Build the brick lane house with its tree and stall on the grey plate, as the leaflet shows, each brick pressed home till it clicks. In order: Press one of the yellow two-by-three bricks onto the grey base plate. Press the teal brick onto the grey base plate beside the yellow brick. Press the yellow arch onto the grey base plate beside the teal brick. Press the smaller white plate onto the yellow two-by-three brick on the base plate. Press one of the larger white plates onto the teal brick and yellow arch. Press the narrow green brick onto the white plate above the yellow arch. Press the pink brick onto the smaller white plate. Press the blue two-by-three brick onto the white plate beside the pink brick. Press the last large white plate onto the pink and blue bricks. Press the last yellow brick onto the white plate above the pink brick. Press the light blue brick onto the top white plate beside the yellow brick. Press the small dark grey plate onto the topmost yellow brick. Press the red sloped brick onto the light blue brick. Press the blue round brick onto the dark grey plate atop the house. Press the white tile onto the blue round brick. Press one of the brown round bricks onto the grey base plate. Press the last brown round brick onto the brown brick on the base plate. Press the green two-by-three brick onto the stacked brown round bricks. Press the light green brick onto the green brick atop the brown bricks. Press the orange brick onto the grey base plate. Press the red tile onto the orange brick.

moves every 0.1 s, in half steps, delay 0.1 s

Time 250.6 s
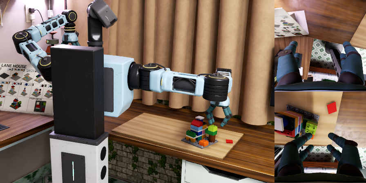C516 R608647641493599489591502460039t519472631i519528631m481527631r481473631e583587576 L414589743500600500594500467112t519566631i519434631m481434631r481566631e365564692

R588574527487452500500
R558584516492468500500
R533578508497482497500
R516564503
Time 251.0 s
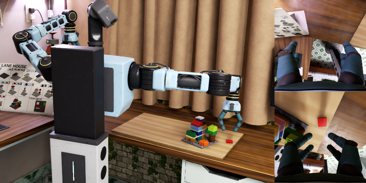C516 R619659645494598481598502479039t519472631i519528631m481527631r481473631e587588588 L414589743500600500594500467112t519566631i519434631m481434631r481566631e365564692

R506542500
hold
hold
R498502499
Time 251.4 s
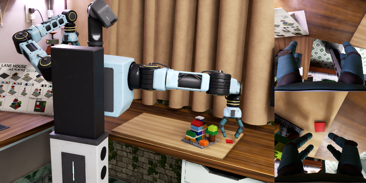C516 R620664645496598481598500481039t519472631i519528631m481527631r481473631e587588590 L414589743500600500594500467112t519566631i519434631m481434631r481566631e365564692

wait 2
Rt500503499i500496499m500497499r500504499
Rt500511497i500484496m500485496r500516496
Rt500504499i500495499m500495499r500506499
Rt500511497i500483495m500484495r500517494
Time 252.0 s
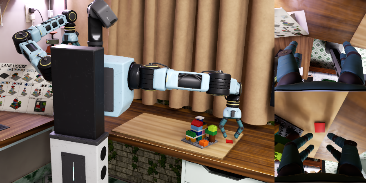C516 R620664645496598482598500481025t519479629i519520629m481520629r481481630e587588590 L414589743500600500594500467112t519566631i519434631m481434631r481566631e365564692

R498506499t500497502i500505502m500505502r500494502
R498518499
R498528499r500490503
R498532499
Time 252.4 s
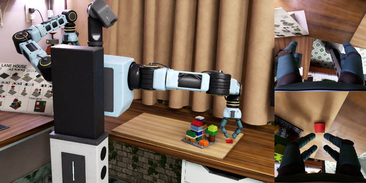C516 R620666645496598482598500481027t519478631i519521630m481521630r481479630e587589591 L414589743500600500594500467112t519566631i519434631m481434631r481566631e365564692

R499528498m500502501
R498520499
R498512499
hold
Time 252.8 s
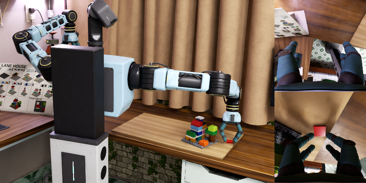C516 R620670645496598481598500481030t519477631i519523631m481524631r481477631e588589592 L414589743500600500594500467112t519566631i519434631m481434631r481566631e365564692

hold
hold
hold
Rt500505500i500495500m500495500r500504500
hold
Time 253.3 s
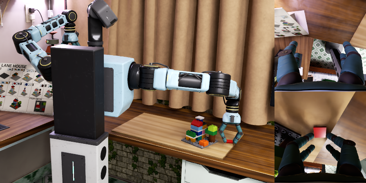C516 R620671645496598482598500481029t519478631i519523631m481523631r481477631e588589592 L414589743500600500594500467112t519566631i519434631m481434631r481566631e365564692

Rt500505500m500495500r500504500
Rt500505500i500495500m500495500r500504500
Rt500505500i500495500m500495500r500504500
Rt500506500i500495500m500495500r500504500
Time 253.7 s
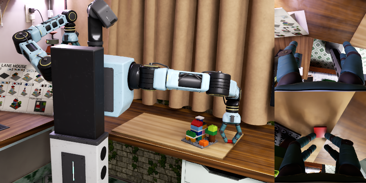C516 R620671645496598482598500481017t519484631i519517631m481517631r481482631e588589592 L414589743500600500594500467112t519566631i519434631m481434631r481566631e365564692

Rt500506500i500495500m500495500r500504501
Rt500506500i500498500m500495500r500504500
Rt500501499i500500499m500495500r500505500
R501502498498500499500i500499499m500495500r500505500
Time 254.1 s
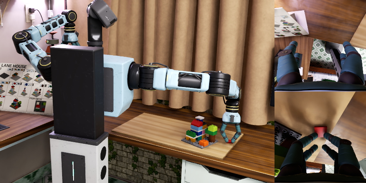C516 R620670645496598482598500481013t519487632i519517631m481510631r481488631e588589592 L414589743500600500594500467112t519566631i519434631m481434631r481566631e365564692

Rm500495500r500505500
Ri500499500m500495500r500505500
Rm500496500r500505500
Rm500499500r500503500
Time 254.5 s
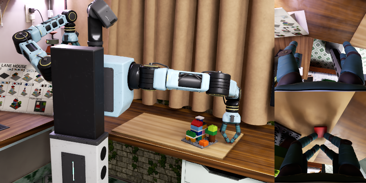C516 R620670645497598481598500481014t519486631i519516631m481506632r481492632e588589592 L414589743500600500594500467112t519566631i519434631m481434631r481566631e365564692

Rt500509496i500486494m500487493r500513493
Rt500517492i500474487m500475484r500524485
Rt500524487i500465479m500467476r500532477
hold
R499500498m500469477r500530478
R499496498
R499492498
R499488498t500521489i500468482m500472480r500527481
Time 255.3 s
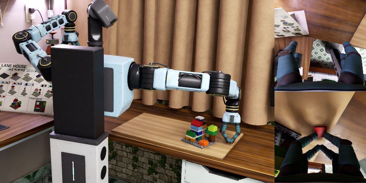C516 R620670645497598481598500481013t519487631i519516631m481504630r481495630e588589592 L414589743500600500594500467112t519566631i519434631m481434631r481566631e365564692

R498484499t500515493i500476488m500479487r500519488
R498482499t500511496i500482493m500486492r500513493
R498484499
hold
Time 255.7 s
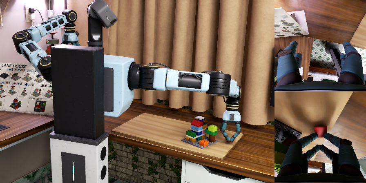C516 R620668645496598481598500481013t519487631i519516631m481505630r481494630e588589591 L414589743500600500594500467112t519566631i519434631m481434631r481566631e365564692

Rm500485492
hold
hold
R499488498
R497476497
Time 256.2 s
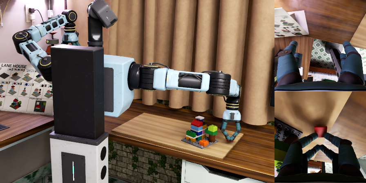C516 R620667645496598481598500481013t519487631i519516631m481505630r481494630e588589591 L414589743500600500594500467112t519566631i519434631m481434631r481566631e365564692

R495458496500502500500
R489444496500504500500
R479432494500510500500
R467424490500516500500t500513494i500479490m500482489r500518490
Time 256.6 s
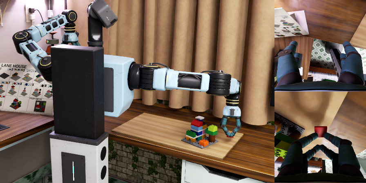C516 R619660645496598481598500479013t519487631i519516631m481505630r481494630e587588588 L414589743500600500594500467112t519566631i519434631m481434631r481566631e365564692

R455424484500522500500t500516493i500475488m500479487r500521488
R443430481499528502500t500518491i500472485m500476484r500524485
R434442478499534502500t500520490i500469483m500473482r500527483
R426454475499538502500t500522488i500466480m500470479r500529479e484506455 Le500500500
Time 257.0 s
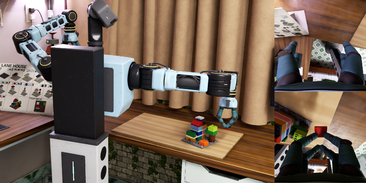C516 R610648642494598483593500464013t519487631i519516631m481504630r481494630e585587581 L414589743500600500594500467112t519566631i519434631m481434631r481566631e365564692

R420466474499540502500t500523487i500464478m500469477r500531478
R416480472499542502500
R415496472499542502500r500530478
R416510472499542502500
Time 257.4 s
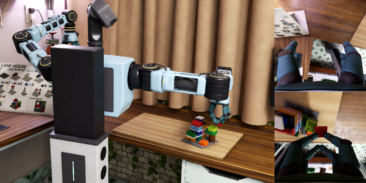C516 R597645638490598485583499444013t519487630i519517632m481504630r481494630e582588573 L414589743500600500594500467112t519566631i519434631m481434631r481566631e365564692

R420524475499540502500
R425538477499536502500
R439550479499530502500
R453556483499524502500
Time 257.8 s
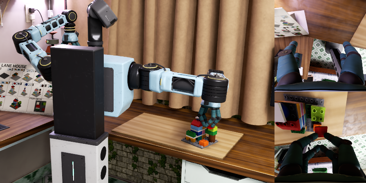C516 R587650635488598486572499431013t519487630i519517632m481504630r481494630e578588568 L414589743500600500594500467112t519566631i519434631m481434631r481566631e365564692

R468556488499516502500
R480554492
R489546495e501508504
R495538496e503506505
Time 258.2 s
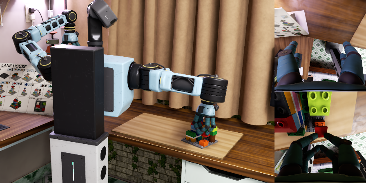C516 R583659633486598486568499426013t519487630i519517632m481504630r481494630e578588567 L414589743500600500594500467112t519566631i519434631m481434631r481566631e365564692

R498524499502502501500
Rt500518491i500471484m500476484r500524485
Rt500512495i500480491m500484491r500515492
Rt500510496i500482492m500486492r500514493
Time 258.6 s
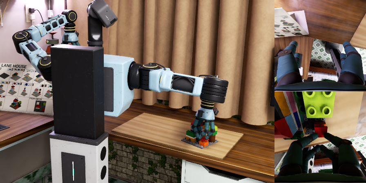C516 R583662633486598487567500426013t519487630i519517632m481505630r481494630e578588567 L414589743500600500594500467112t519566631i519434631m481434631r481566631e365564692

Rr500514493
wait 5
R498502499
R497504503498500499500
hold
R498504501
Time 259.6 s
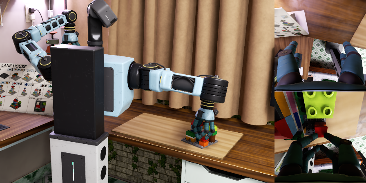C516 R583662634486598486567499426013t519487630i519517632m481505630r481494630e579588568 L414589743500600500594500467112t519566631i519434631m481434631r481566631e365564692

R498506499
R499508498
R499510498
R498510499
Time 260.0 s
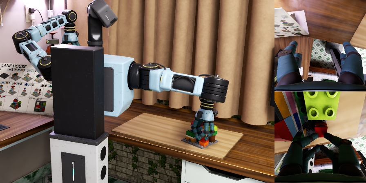C516 R583663634486598486567499426013t519487630i519517631m481505630r481494630e579588569 L414589743500600500594500467112t519566631i519434631m481434631r481566631e365564692

Rt500512495i500480491m500484491r500516491
Rt500514494i500476489m500480489r500519489
R501506498t500516493i500473487m500477486r500522487
Rt500518491i500469484m500474483r500525484
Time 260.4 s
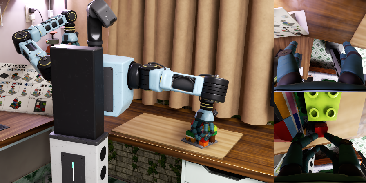C516 R583664634486598486567499426013t519488630i519517631m481504630r481494630e579588569 L414589743500600500594500467112t519566631i519434631m481434631r481566631e365564692

Rt500520489i500466481m500472480r500528481
Rt500522488i500464478m500469477r500531478
hold
R501510498
R499514498498500499500
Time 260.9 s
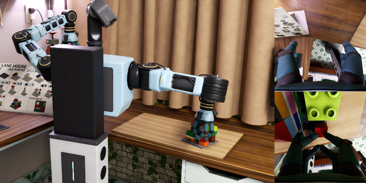C516 R583664634486598487567499426013t519488630i519517631m481504630r481494630e579588569 L414589743500600500594500467112t519566631i519434631m481434631r481566631e365564692

R499520498496500499500
R499524498494500498500
R499524498
hold
